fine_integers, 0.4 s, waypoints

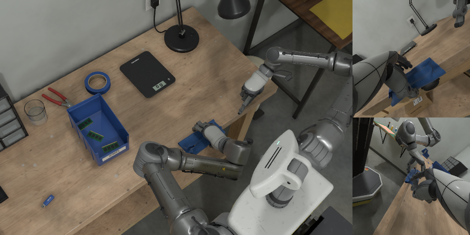R 436 -414 71, 1 18 -98, 3 98 18, 0, tips 27 86 102, 31 118 132, 5 43 71, -10 41 64. L 447 -189 19, 32 -3 -95, -94 8 -32, 73, tips 13 -16 134, 24 -102 136, 7 -109 135, -11 -109 131. Base. Camera -20 543 1586, 34 -38 -86, -68 -73 5
43550,-41351,7101,399,31263,2761,0,2728,8557,10157,3123,11792,13157,542,4322,7073,-1044,4106,6380,44746,-18917,1875,-19646,21314,-3514,7340,1292,-1607,13398,2420,-10240,13589,663,-10896,13547,-1105,-10883,13138,0,0,0

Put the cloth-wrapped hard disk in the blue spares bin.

43538,-41255,7098,399,31264,2761,0,2733,8509,10198,3068,11798,13097,560,4299,6933,-1055,4134,6358,45367,-18955,1848,-19654,21305,-3618,7292,1315,-1672,13396,2416,-10255,13586,657,-10840,13506,-1101,-10899,13136,7,12,1
